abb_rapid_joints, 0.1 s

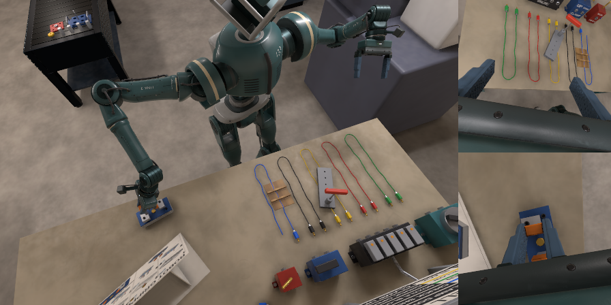R joints 55 115 -87 115 -123 65 112, 200 -643 110, -5 -51 -86, -100 9 0, 23. L joints -11 60 53 133 -80 91 11, 342 341 321, 58 -45 -68, -42 -88 23, 110. Torso joints 484. Base. Camera 667 -465 1025, -45 22 -87, 56 83 -7
T_ROB_R: MoveAbsJ [55.2,115.5,-86.9,115.2,-122.6,65.4,111.7], vmax, fine, tool0;
T_ROB_R: g_MoveTo 23.4;
T_ROB_L: MoveAbsJ [-10.8,60.0,52.5,133.0,-79.8,91.4,10.6], vmax, fine, tool0;
T_ROB_L: g_MoveTo 110.0;
Set_torso [483.9];
Set_base [0.0,0.0,0.0];

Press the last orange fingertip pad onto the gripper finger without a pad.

T_ROB_R: MoveAbsJ [55.3,116.2,-86.6,115.6,-121.9,64.8,111.1], vmax, fine, tool0;
T_ROB_R: g_MoveTo 0.0;
T_ROB_L: MoveAbsJ [-10.8,59.8,52.9,132.9,-79.6,91.6,10.4], vmax, fine, tool0;
Set_base [-0.1,-0.2,0.0];
